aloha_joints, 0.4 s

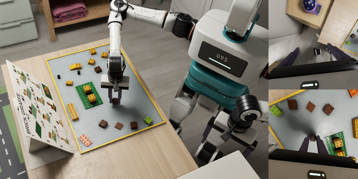R joints 101 73 -115 112 -92 76 5, 395 -366 47, 0 0 -100, 55 -84 0, 30. L joints 113 36 -91 89 -72 103 -125, 475 180 284, 0 0 -100, 0 -100 0, 128. Torso joints 326. Base. Camera 1082 163 1193, -54 -33 -77, -58 81 6
[1.967, 0.631, -1.583, 1.555, -1.249, 1.793, -2.181, 1.00, 1.755, 1.276, -2.000, 1.957, -1.612, 1.318, 0.093, 0.24, 0.326, 0.000, 0.000, 0.000]

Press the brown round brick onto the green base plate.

[1.966, 0.631, -1.583, 1.555, -1.249, 1.793, -2.182, 1.00, 1.806, 1.459, -1.931, 1.839, -1.577, 1.450, -0.444, 0.15, 0.326, 0.000, 0.000, 0.000]
